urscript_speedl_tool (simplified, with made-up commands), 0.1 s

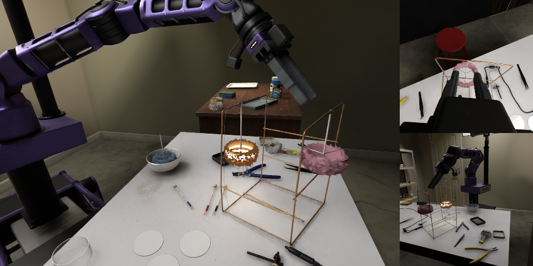R 190 98 388, 47 73 -50, -74 2 -67, 26. Camera 365, -3 38 92, 100 7 0

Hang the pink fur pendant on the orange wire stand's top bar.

speedl(in_tool([0.012, -0.048, -0.086, 0.00, 0.00, 0.00]), a=5)
rq_move(173)
